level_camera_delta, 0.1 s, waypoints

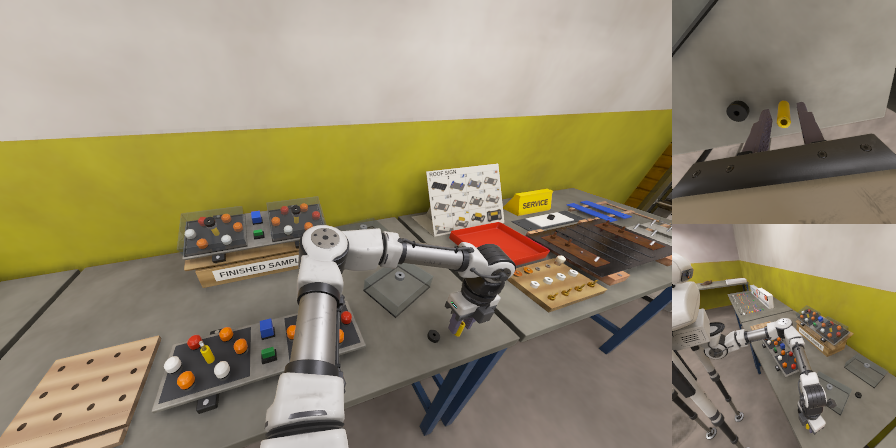R 333 549 363, 0 100 1, 96 0 29, 36. Base. Camera 585, 0 53 85, 100 0 0

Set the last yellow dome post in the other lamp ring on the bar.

R500499500500501500475 B500500500
